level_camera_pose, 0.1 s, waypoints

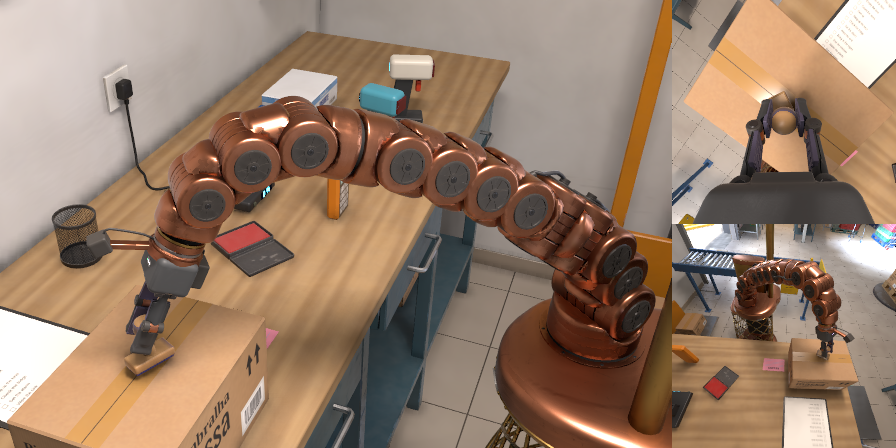R -245 682 772, -40 90 -16, -36 1 93, 29. Camera 910, 1 55 84, 100 -2 0
R439670443460590484464501593029

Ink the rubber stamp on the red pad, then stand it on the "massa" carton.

R439672443460590484464501593000
